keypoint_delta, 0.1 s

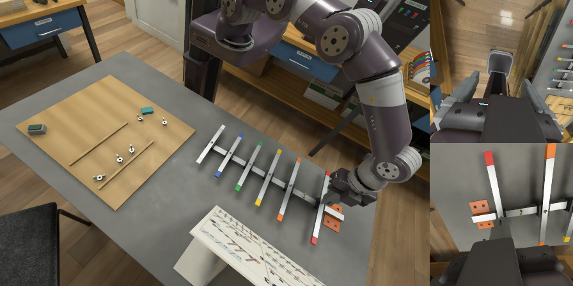R 424 524 200, 1 100 0, -88 1 47, 2. L 478 271 671, 0 100 0, -55 0 -83, 94. Base. Camera 593, 13 81 57, 99 -16 0

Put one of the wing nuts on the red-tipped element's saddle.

R500504500497500501505500497 L500500500 B500500500
